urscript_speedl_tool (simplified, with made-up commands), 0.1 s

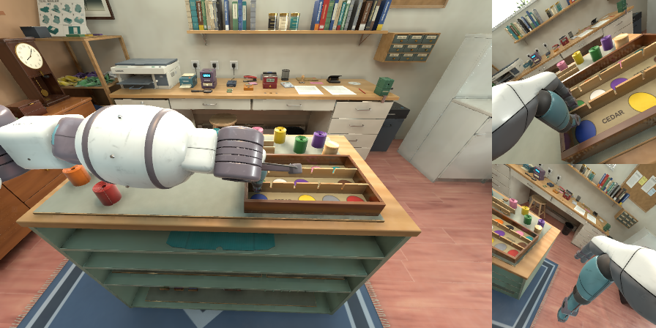R 579 95 210, 0 100 0, 7 0 100, 119, tips 21 -14 152, 30 130 154, 6 130 155. L 33 381 397, 8 99 13, -5 13 -99, 7, tips 22 -44 153, 30 -71 155, 6 -72 154. Base. Head 4 38. Camera 431, 0 61 79, 100 0 0

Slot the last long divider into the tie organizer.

right: speedl(in_tool([0.000, 0.000, 0.000, 0.00, 0.00, 0.00]), a=5)
right: rq_move(0)
right: set_thumb([0.000, 0.000, 0.000])
right: set_index([0.000, 0.000, 0.000])
right: set_middle([0.000, 0.000, 0.000])
left: speedl(in_tool([0.005, -0.015, -0.073, 0.00, 0.00, 0.00]), a=5)
left: rq_move(214)
left: set_thumb([0.000, -0.011, 0.000])
left: set_index([0.000, 0.000, 0.000])
left: set_middle([0.000, 0.000, 0.000])
set_base([0.000, 0.000, 0.00])
set_head([0.00, 0.00])
